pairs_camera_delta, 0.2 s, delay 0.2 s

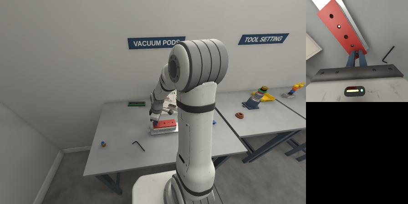R 22 143 742, -1 75 66, -32 63 -71, 11. Base. Camera 691, 0 -75 -67

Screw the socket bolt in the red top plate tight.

position x=+2 y=+0 z=+0 rotation rx=+0.0 ry=+30.2 rz=+26.2 grip=-11 | base forward=+0 left=+0 turn_left=+0.0
